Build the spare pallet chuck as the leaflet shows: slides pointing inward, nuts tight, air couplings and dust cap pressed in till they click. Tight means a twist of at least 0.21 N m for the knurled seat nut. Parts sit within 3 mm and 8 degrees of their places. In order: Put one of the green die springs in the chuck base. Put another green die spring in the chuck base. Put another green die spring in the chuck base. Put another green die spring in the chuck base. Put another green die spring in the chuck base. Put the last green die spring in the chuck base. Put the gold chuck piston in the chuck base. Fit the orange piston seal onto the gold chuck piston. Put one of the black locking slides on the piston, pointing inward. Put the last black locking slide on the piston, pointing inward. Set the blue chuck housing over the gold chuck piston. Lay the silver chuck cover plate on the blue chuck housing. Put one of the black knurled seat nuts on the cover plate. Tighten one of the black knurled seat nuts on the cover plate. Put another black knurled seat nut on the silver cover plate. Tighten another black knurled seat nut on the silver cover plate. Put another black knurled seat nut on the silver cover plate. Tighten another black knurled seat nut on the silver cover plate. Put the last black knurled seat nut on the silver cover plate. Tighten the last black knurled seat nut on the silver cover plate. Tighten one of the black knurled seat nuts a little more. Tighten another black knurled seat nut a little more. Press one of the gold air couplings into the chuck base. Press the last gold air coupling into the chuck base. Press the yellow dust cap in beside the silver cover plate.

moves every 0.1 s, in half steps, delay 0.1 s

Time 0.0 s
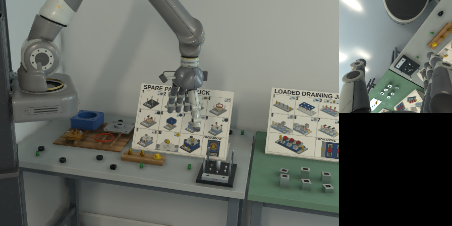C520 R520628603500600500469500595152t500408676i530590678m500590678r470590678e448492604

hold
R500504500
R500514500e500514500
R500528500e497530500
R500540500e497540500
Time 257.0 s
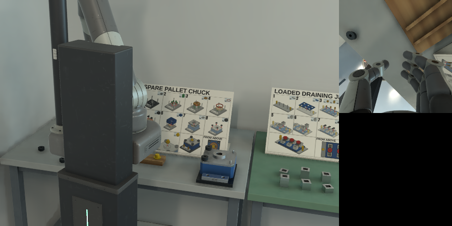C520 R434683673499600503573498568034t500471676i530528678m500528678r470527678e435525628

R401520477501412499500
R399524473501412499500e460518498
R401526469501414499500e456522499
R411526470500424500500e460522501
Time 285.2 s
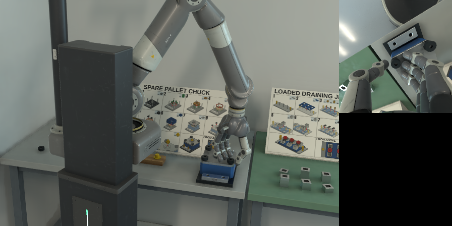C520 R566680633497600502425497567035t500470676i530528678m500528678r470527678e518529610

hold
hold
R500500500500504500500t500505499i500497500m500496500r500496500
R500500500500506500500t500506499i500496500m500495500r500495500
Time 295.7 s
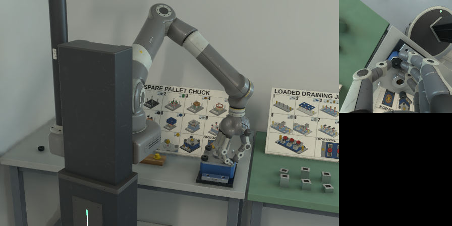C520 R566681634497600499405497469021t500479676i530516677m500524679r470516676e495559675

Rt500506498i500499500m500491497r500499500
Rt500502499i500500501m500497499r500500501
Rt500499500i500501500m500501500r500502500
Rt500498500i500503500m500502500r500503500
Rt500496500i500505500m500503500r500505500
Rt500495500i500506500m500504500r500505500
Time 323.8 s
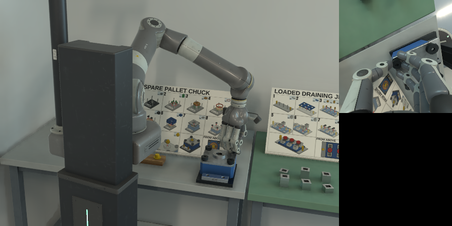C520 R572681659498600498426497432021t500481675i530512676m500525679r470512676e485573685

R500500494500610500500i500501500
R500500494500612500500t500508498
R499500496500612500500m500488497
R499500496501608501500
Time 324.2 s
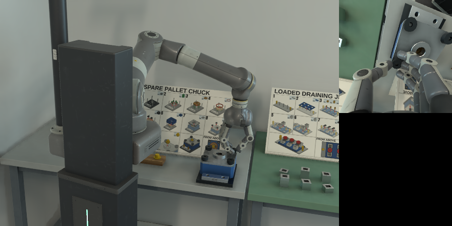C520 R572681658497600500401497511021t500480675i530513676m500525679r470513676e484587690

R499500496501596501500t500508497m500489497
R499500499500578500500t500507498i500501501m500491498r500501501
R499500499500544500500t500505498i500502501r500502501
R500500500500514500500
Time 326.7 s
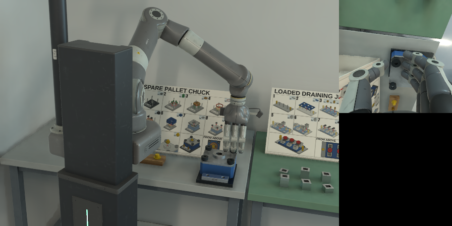C520 R571679659500600497494497400034t500471676i530527678m500528678r470527678e487563679

R497498500500390500500
R499498499500390500500
R497500497500390500500e523452454
R497500497500390500500
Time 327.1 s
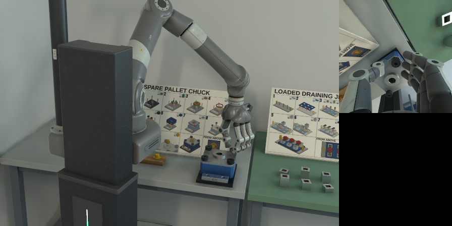C520 R571679658503600498571496430034t500471676i530527678m500528678r470527678e491550669

R499500499500390500500
R499498496500390500500
R499498496500390500500
R500500497499390501500
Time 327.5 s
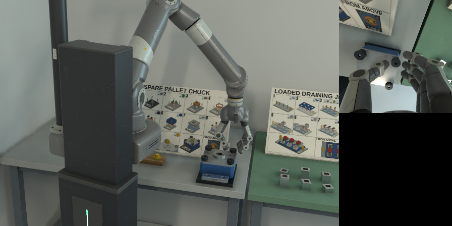C520 R571679658504600500600496507034t500471676i530527678m500528678r470527678e497541658

R503500497499390501500e533480453
R503502497500390500500
R501504499500392500500
R501508499501404501500
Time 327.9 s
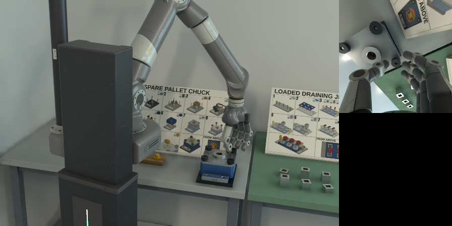C520 R571679657503600502569497573034t500471676i530527678m500528678r470527678e504536646

R503512500501422501500
R501508499500456500500e513504491
R499502499500486500500
hold
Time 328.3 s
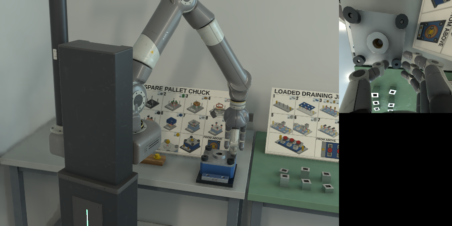C520 R571681657501600503517497598034t500471676i530527678m500528678r470527678e510535640

hold
hold
hold
R500500500500502500500t500505500i500496500m500495500r500496500
R500500500500506500500
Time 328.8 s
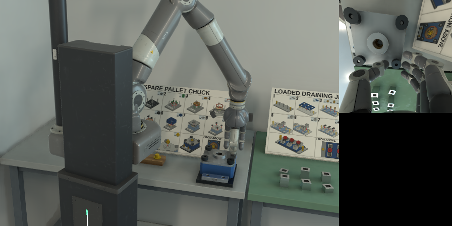C520 R571681657501600504518496598034t500471676i530527678m500528678r470527678e510535640

R500500500500508500500t500505500i500496500m500495500r500496500
R500500500500512500500t500505500i500496500m500500499r500495500
R499500499500538500500t500505500i500496500
R499500499500566500500t500501500i500496500r500496500
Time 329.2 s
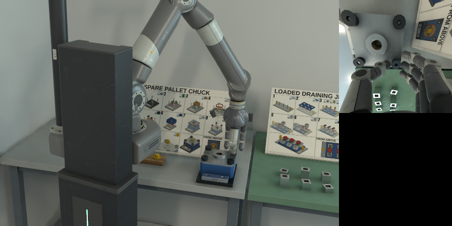C520 R571681657501600504524496597026t500476676i530523678m500525679r470523678e510535641

R497500503500590500500t500503499i500500499m500496500r500500499
R497500503500604500500t500507497i500498499m500494499r500498499
R497500503500610500500t500514494i500495498m500490498r500495498e463520555
R498500504500612500500t500514495i500494499r500494499
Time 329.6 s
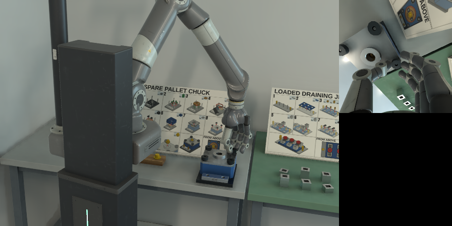C520 R571681657502600502577497563023t500478676i530520677m500525678r470520677e505537648

R501500504499610499500m500490497r500495499
R503500503499610499500m500489497
R504500504500610500500
R506500503500610500500i500499500r500499500e468548557
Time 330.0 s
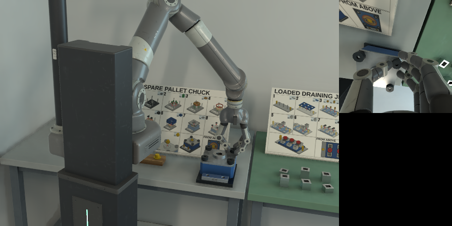C520 R570681658503600499599496484021t500480675i530515676m500525678r470514676e497543660

R504500502500610500500m500488497
R504500502500612500500m500489497
R506500500500612500500m500488497
R507500499500610500500t500510496
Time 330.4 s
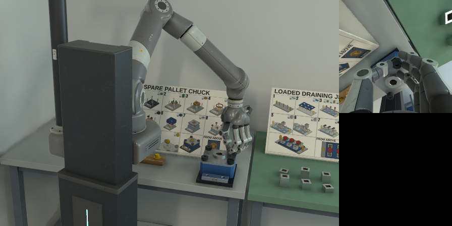C520 R571681659502600497553497415021t500481675i530514676m500525678r470514676e490554672

R506500497500610500500t500510497i500501500m500489497
R506500497500610500500t500509497r500501500e485564540
R504500496500610500500
R504500496500612500500t500508497
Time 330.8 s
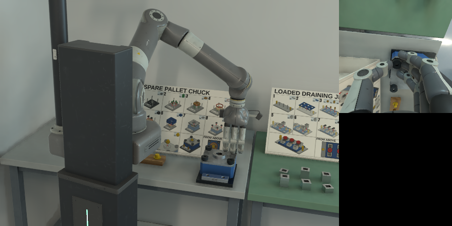C520 R571681659499600497471497404021t500481675i530514676m500525678r470514676e486567681

R503500494500612500500t500507498i500501501m500490498r500501501
R502500496500610500500
R500500494500610500500t500506498r500501501
R500500494501612501500t500506498i500501500m500491497r500501500
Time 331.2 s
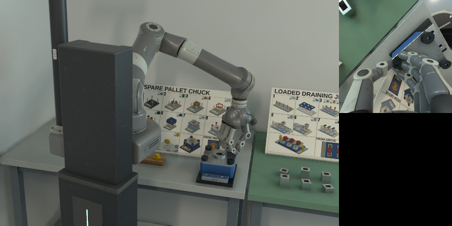C520 R572681658497600498409497458022t500480676i530516677m500525679r470515677e485580687

R499500496501610501500t500504498i500502500m500492497r500502500
R499502496500608500500t500503499m500493498e491566517
R497500497500598500500i500502501r500502501
R499500499500578500500t500505498i500501500m500492498r500501500
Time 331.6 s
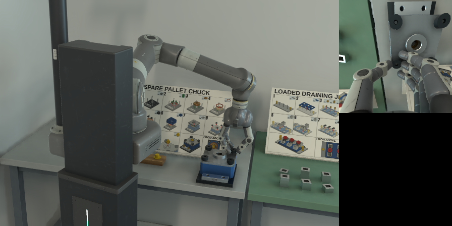C520 R572681658497600501405497531022t500480676i530517677m500525679r470516677e483593691

R500500497500544500500t500508497i500499500m500492498r500499500
R500500500500514500500
R500500500t500508497m500491497
hold
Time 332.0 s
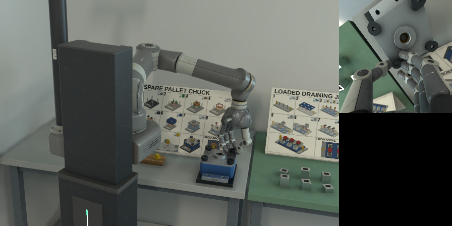C520 R572681657498600502430497571022t500479676i530517677m500525679r470517677e482599692

Rt500506498m500493498
R500500500500498500500t500502500m500498500
R500500500500496500500t500499500i500501500m500501500r500501500
R500498500500492500500t500498500i500503500m500502500r500503500
R500494500500486500500t500496500i500504500m500503500r500504500
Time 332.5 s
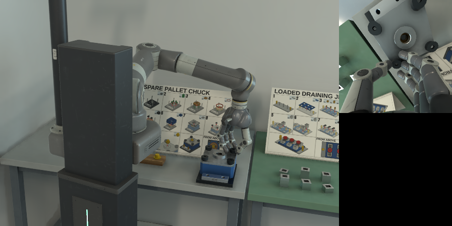C520 R572681657498600502429497570023t500479676i530517677m500525679r470516677e483599692

R500490500500462500500t500496500i500505500m500504500r500505500
R501488501500434500500t500493500i500508501m500504500r500508501
R500492503500410500500m500501500r500507501
R500496503500396500500i500505501m500499499r500506501
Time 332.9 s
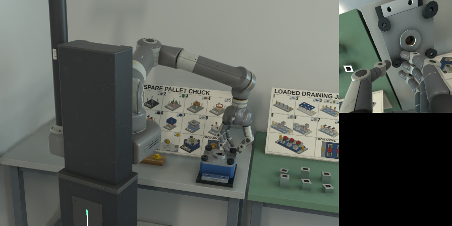C520 R572679658497600502411497546031t500475676i530522677m500529679r470521677e483592691

R501498504500390500500m500498499
R501500501499390499500
R499500501499390499500i500501500
R497498503499390501500
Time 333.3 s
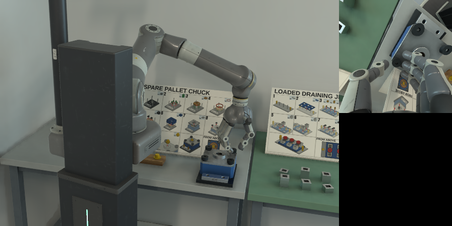C520 R572679658497600500403497477034t500471676i530526678m500528678r470527678e485579687

R497498503500390500500e505448476
R499500501500390500500
R496500501500390500500
R497498500500390500500
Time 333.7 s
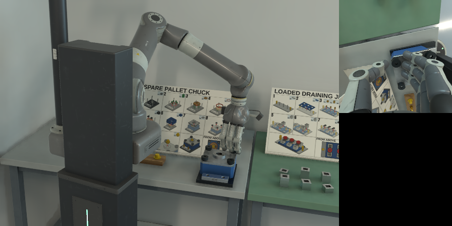C520 R572679659498600497463497407034t500471676i530527678m500528678r470527678e486566681

R497498500500390500500
R497500500500390500500
R496500498500390500500
R497498497500390500500
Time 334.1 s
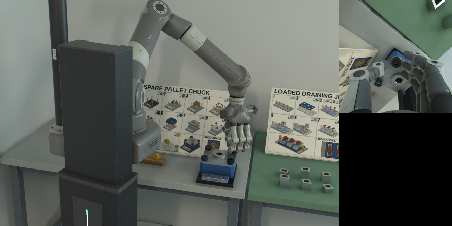C520 R571679659501600497545497411034t500471676i530527678m500528678r470527678e490553672

R499498496500390500500e525454450
R500500497500390500500
R499500499500390500500
R499498496500390500500
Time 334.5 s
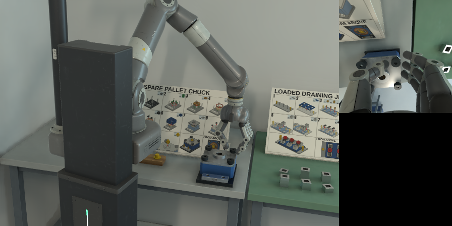C520 R571679658503600499597497475034t500471676i530527678m500528678r470527678e496543661

R500498494500390500500
R503500497501390501500e532480452
R501502499501390501500
R501504499500392500500
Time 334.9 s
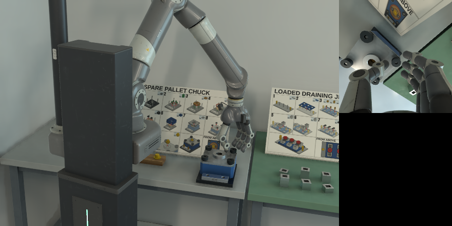C520 R571679657503600502583496556034t500471676i530527678m500528678r470527678e503537649

R503508497500404500500
R503512500500422500500
R500510500500456500500
R499502499500486500500
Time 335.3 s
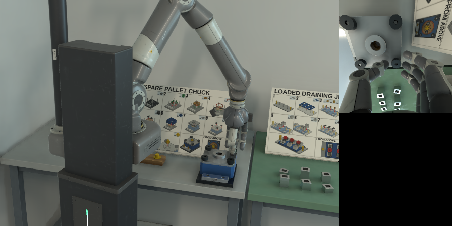C520 R571681657501600503524496597034t500471676i530527678m500528678r470527678e510535640

hold
R500500500
Rt500505500i500496500m500496500r500496500
R500500500500502500500i500495500m500495500r500495500
R500500500500506500500t500505500i500495500r500495500
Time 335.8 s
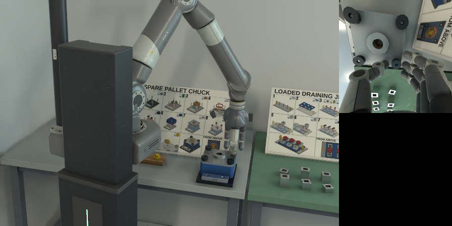C520 R571681657501600503518496598033t500471676i530527678m500528678r470527678e510535640

R500500500500508500500t500505500i500495500m500501500r500495500
R500500500500514500500t500501500i500499500m500499500r500499500
R499500499500538500500t500504498i500499499m500497499r500499499
R497500500500566500500t500509496i500497498m500493498r500497498
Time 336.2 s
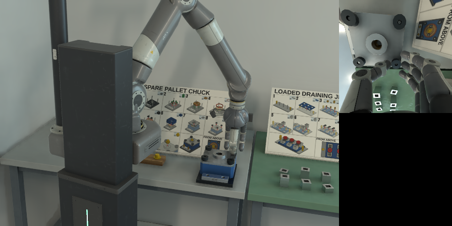C520 R571681657501600503524496597026t500476676i530521678m500526678r470521678e510535640

R497502503500590500500t500513495i500494498m500491498r500494498
R497500503500604500500m500492498e467516549
R498500504500610500500i500496499m500491497r500496499
R501500504500612500500t500510496i500497499m500490497r500497499
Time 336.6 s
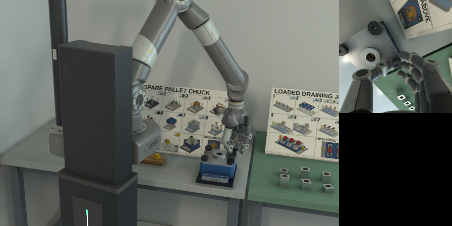C520 R571681657502600502577497563021t500480674i530517676m500525678r470517676e505537648

R501500504500610500500t500510497i500498500
R501500504499610499500
R504498504499610499500r500499500e463542561
R506500503500610500500i500499500m500489497
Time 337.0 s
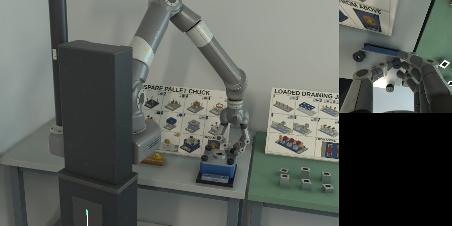C520 R570681658503600499599497483021t500481674i530514676m500525678r470514675e497543660

R506500503500612500500t500511496r500499500
R506500500500612500500i500499500
R506500500499610499500
R506500500499610499500m500488497r500499500e477560548
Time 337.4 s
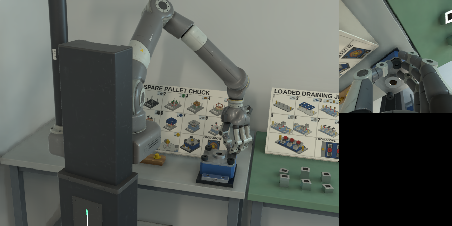C520 R571681659502600497561497421021t500481675i530514676m500525678r470514675e491553672

R506500497500610500500i500499500
R506500497500610500500
R504500496500612500500
R503500494500612500500t500509497
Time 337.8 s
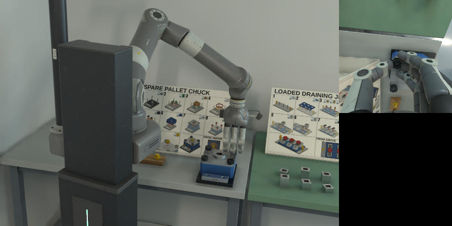C520 R571681659499600497471497404021t500481675i530513676m500525679r470513675e487566681

R503500494500610500500i500501500e492564529
R502500493500610500500t500508498r500501501
R500500494500612500500t500507498m500488497
R500500494500612500500i500501501m500489497
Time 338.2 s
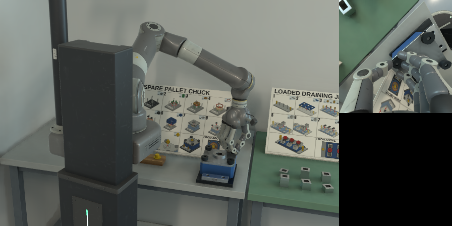C520 R572681658497600499409497458021t500481675i530513676m500525679r470513675e485579687

R499500496501610501500t500506498i500501501m500491498r500501501
R499500496501608501500t500505499i500502501r500502501
R497500497500598500500t500504499m500492498
R499500499500578500500t500502499i500503500r500502500
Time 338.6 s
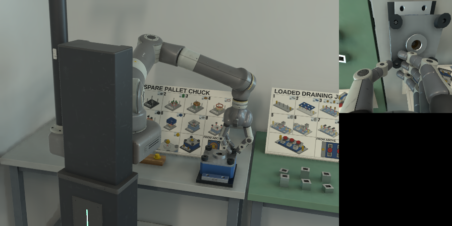C520 R572681658497600502409497540021t500480676i530514677m500525679r470514677e484592691

R499500499501544501500i500503501m500493498r500502501
R500502500501514501500t500501499m500494498r500502500
Rt500502499
R500500500t500504499m500493498
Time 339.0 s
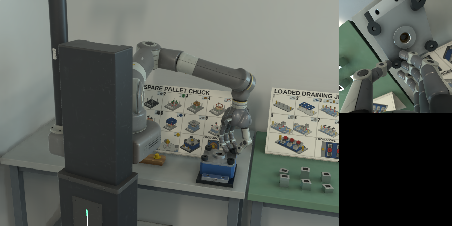C520 R572681657498600503430496571022t500479676i530517677m500524679r470516677e483597692

Rt500504499i500499499m500495498r500499500
Rt500501500i500499500m500498500r500499500
Rt500499500i500501500m500501500r500501500
Rt500497500i500503500m500502500r500503500
Rt500496500i500505500m500503500r500504500
Rt500495500i500505500m500504500r500505500
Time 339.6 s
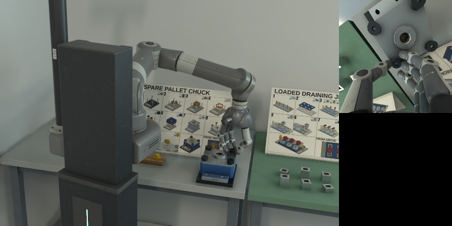C520 R572681657498600503430496571024t500478676i530518678m500526679r470518677e483597692

Rt500493500i500508501m500504500r500508501
Rt500495500m500501499
Rm500499499r500505501
Ri500502500
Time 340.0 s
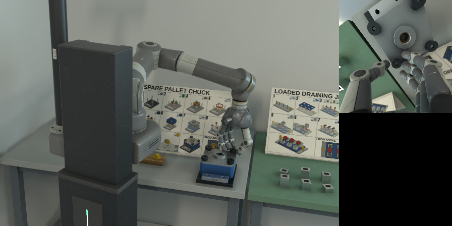C520 R572681657498600503430496571034t500472676i530525678m500529679r470525678e483597692

R500498500
R500490500r500501500
R500482500
R499478499
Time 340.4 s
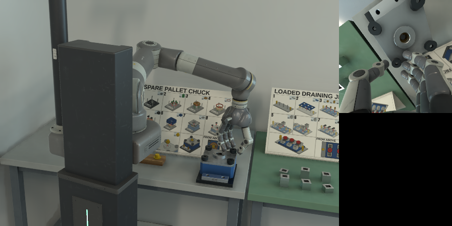C520 R572680657498600503430496571034t500471676i530527678m500528678r470527678e483597692

R500478500
R500486500
hold
hold
